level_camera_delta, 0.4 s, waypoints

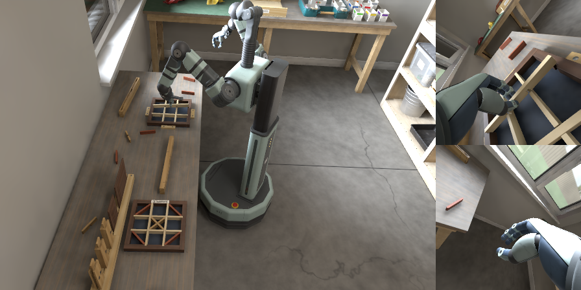R 68 1071 2055, 0 100 0, -87 0 49, 16, tips 13 25 104, 20 53 105, 5 54 105, -8 34 55. L -200 1234 1611, 2 100 6, 3 5 -100, 4, tips 12 -31 104, 20 -47 105, 6 -47 106, -9 -36 47. Base. Camera 1277, 5 69 72, 100 -7 0

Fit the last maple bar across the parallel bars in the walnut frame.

R500500500500500500501t500500500i500500500m500499500r500500500 L501501498500502500496t501489497i499505498m499505497r500500500 B500500500
